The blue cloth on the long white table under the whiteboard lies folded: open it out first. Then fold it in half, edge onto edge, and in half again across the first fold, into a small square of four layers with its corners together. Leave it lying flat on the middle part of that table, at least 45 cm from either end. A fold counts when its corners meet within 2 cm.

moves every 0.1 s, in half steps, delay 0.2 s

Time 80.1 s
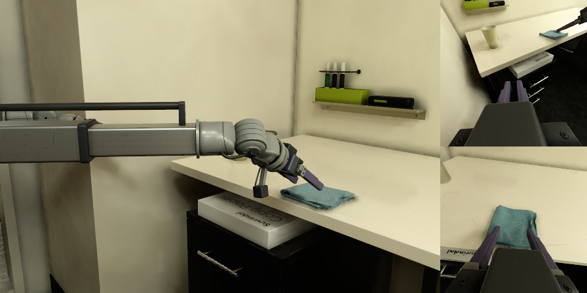C512 R554569463561556556568500427060e491534427 L437563518586547519522500402013e359534501

R498498501500500500497
hold
R498498501500500500497
hold
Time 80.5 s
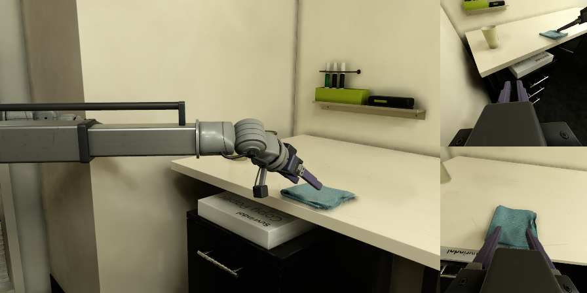C512 R554569463561556556568500427054e491534427 L437563518586547519522500402013e359534501

R501496502500500500497
hold
R498496501500500500497
hold
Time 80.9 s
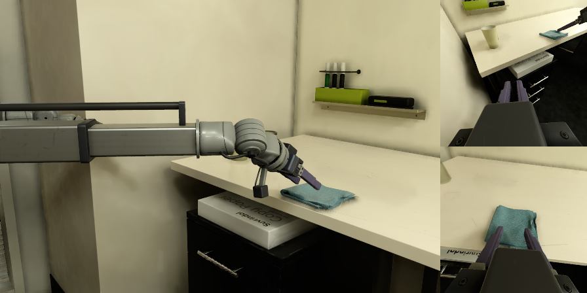C512 R554569463561556556568500427048e491534427 L437563518586547519522500402013e359534501

R498496501500500500497
hold
R498498501500500500497
hold
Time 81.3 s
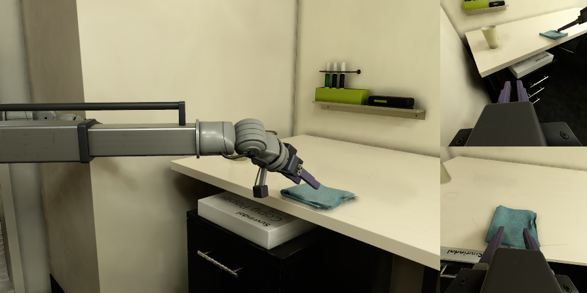C512 R554569463561556556568500427042e491534427 L437563518586547519522500402013e359534501

R502496499499502498497
R516496499499504498500
R532498500500506500500
R546498500500510500500
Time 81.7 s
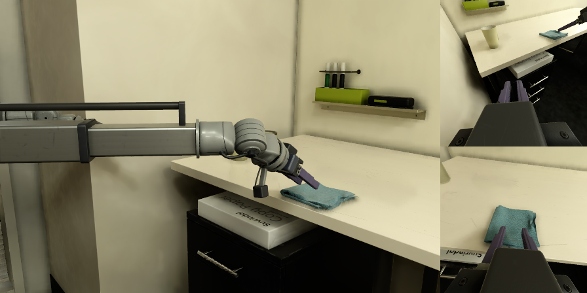C512 R555569463561556556567500426036e491534427 L437563518586547519522500402013e359534501

R554498499500512500500
R559500500498512501500
R557504501497510503500
R542516501492506509500
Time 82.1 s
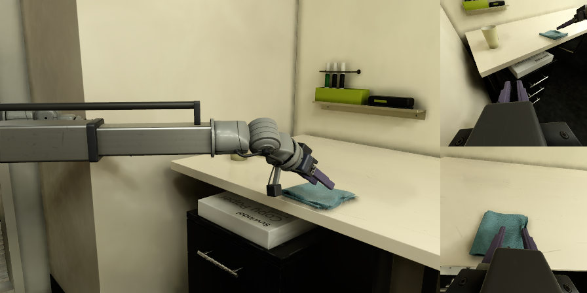C512 R567569463565557550561500421036e501534430 L437563518586547519522500402013e359534501

R525528500490504514500
R511526501490502514500
R503520501491502511500
R498514501494500508500
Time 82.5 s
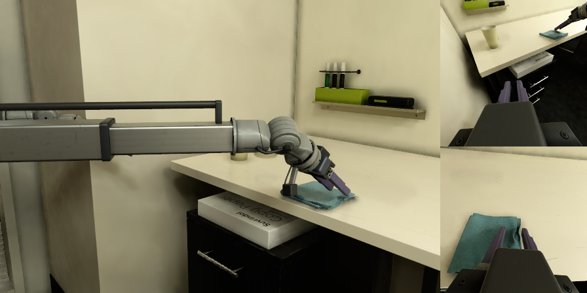C512 R574574463562564545558500419036e508534432 L437563518586547519522500402013e359534501

R498510501496500506500
R499504498497500503500
hold
hold
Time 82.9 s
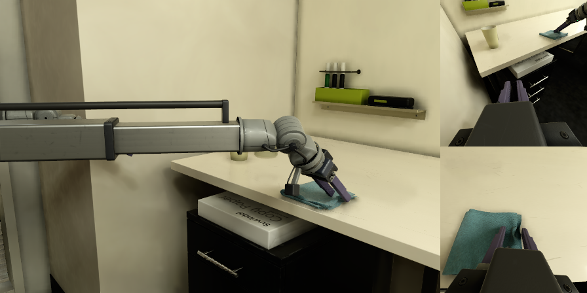C512 R574577463559569542558500419036e512534434 L437563518586547519522500402013e359534501

hold
R498496501500500500497
R498496501500500500508
hold
R498496501500500500497
hold
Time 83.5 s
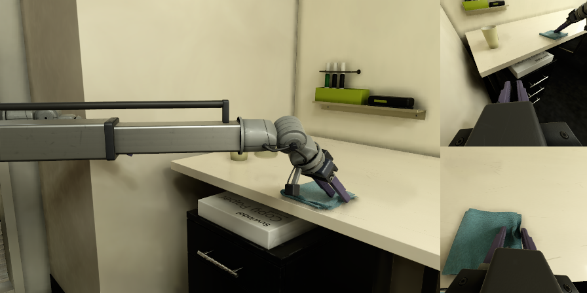C512 R574577463559569542558500419033e512534434 L437563518586547519522500402013e359534501

hold
R498496501500500500497
hold
R498496501500500500497
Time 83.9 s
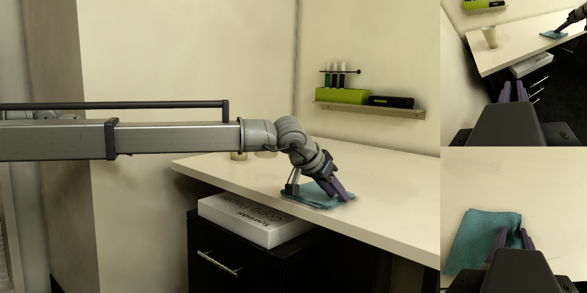C512 R574577463559569542558500419027e512534434 L437563518586547519522500402013e359534501

hold
R498496501500500500497
hold
R500496500500500500497
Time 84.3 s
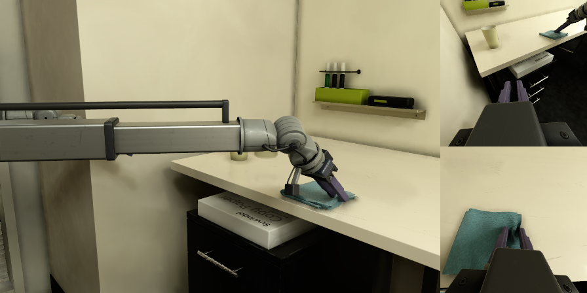C512 R574577463559569542558500419021e512534434 L437563518586547519522500402013e359534501

hold
R498498501500500500497
hold
R499496503500500500497
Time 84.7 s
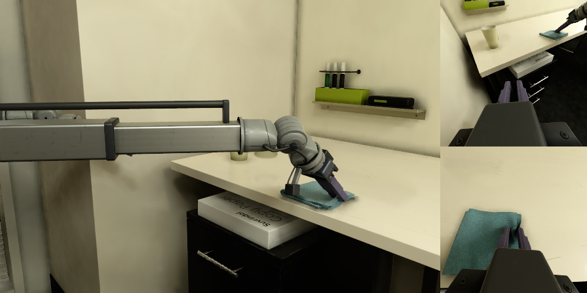C512 R574577463558569542558500419015e512534434 L437563518586547519522500402013e359534501

hold
R498496501499500498497
hold
R498498501500500500497
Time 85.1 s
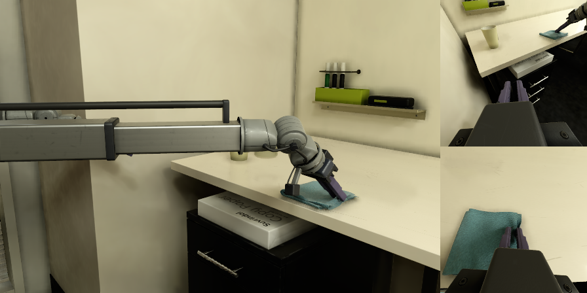C512 R574577463558569542558500419008e512534434 L437563518586547519522500402013e359534501

hold
hold
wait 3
R497484503504500492500
R494470508510500486500
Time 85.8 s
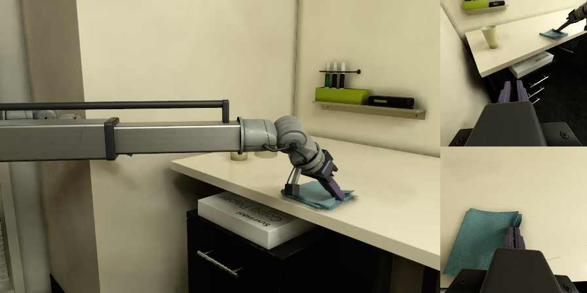C512 R574577463558569542558500419002e512534434 L437563518586547519522500402013e359534501

R489458512513500481500
R487452517514500479500
R481448525516500478500
R476448531516500478500
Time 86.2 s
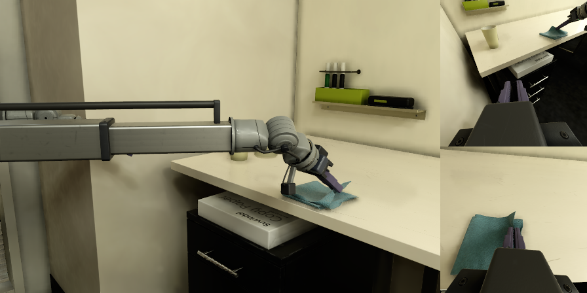C512 R572570465566558547558500419002e505534433 L437563518586547519522500402013e359534501

R474456531512500484500
R476468531508500487500
R480476530506500492500
R483482525504500494500
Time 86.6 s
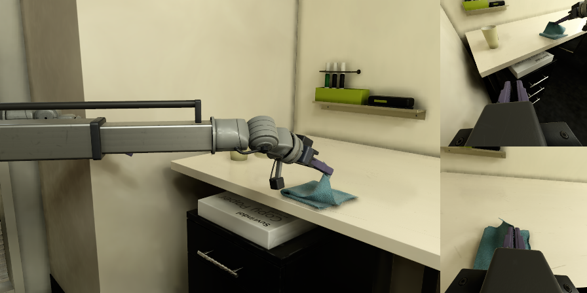C512 R568563470572546551558500419002e498534435 L437563518586547519522500402013e359534501

R489488512503500497500
hold
hold
hold
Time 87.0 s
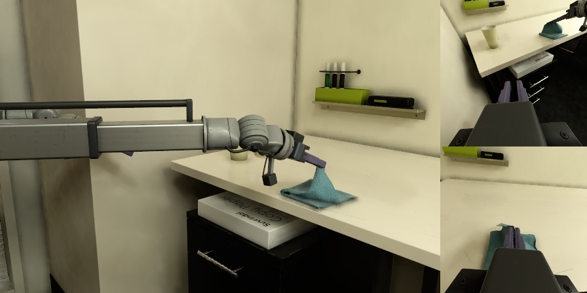C512 R565560474574542553558500419002e494534439 L437563518586547519522500402013e359534501

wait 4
R501508491495500504500
R506522481493502511500
R510532474490504516500
R510538474487504517500
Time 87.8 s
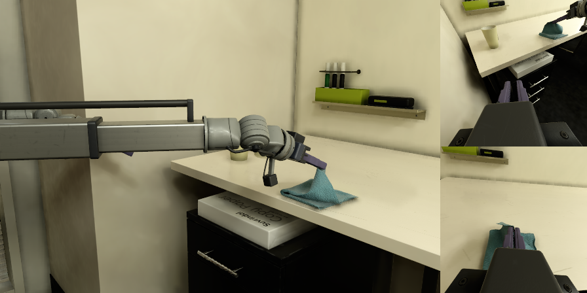C512 R566562472573546551558500418002e495534438 L437563518586547519522500402013e359534501

R509538476487502517500
R508532480488502516500
R506528486490502514500
R503522491491502511500
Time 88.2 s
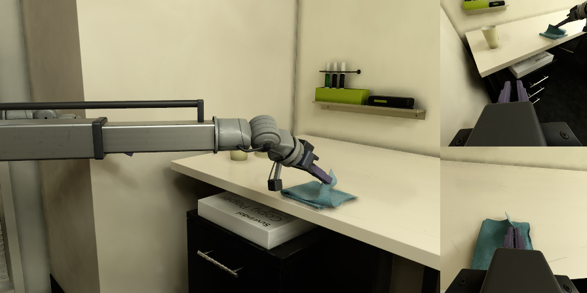C512 R568570468568557546556500417002e499534437 L437563518586547519522500402013e359534501

hold
R500502500499500503500
hold
hold
